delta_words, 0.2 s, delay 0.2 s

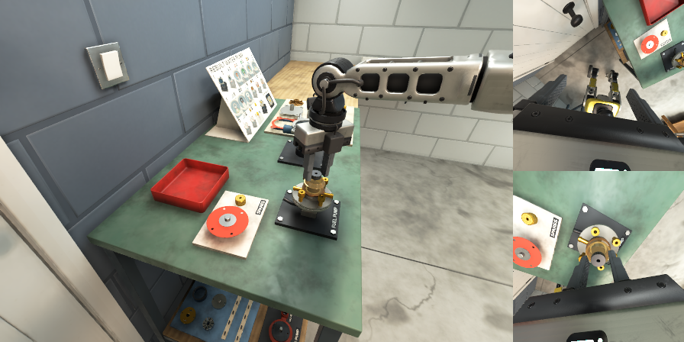R 137 326 442, 0 100 0, 93 0 36, 36. L -267 2 163, 0 100 0, 91 0 42, 110. Base. Head -25 36. Camera 460, 0 59 81, 100 0 0

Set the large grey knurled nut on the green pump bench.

R up 1 cw 6 close 15 L right 0 B500500500
